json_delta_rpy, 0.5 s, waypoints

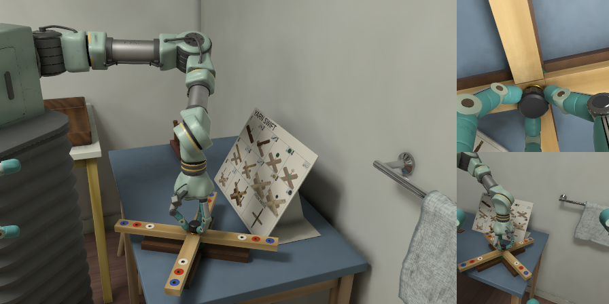R 390 -200 1168, 43 90 -7, 82 -42 -39, 142, tips 0 -82 147, 71 41 147, -71 41 147. L 462 225 864, 1 0 -100, -83 -56 -1, 26, tips 0 21 146, 18 -11 145, -19 -11 146. Base. Camera 929 -554 1477, -40 82 -42, 89 45 2

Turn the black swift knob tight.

{"right": {"position": {"x": 0.2, "y": 0.1, "z": -0.1}}, "left": {"position": {"x": -1.2, "y": 0.4, "z": -4.3}, "rotation": {"roll": 0.6, "pitch": 0.2, "yaw": -23.2}, "grip": 0.08, "thumb": {"thumb_x": 0.0, "thumb_y": -20.8, "thumb_z": -10.4}, "index": {"index_x": -22.2, "index_y": 15.8, "index_z": -14.0}, "middle": {"middle_x": 25.1, "middle_y": 16.8, "middle_z": -16.0}}}
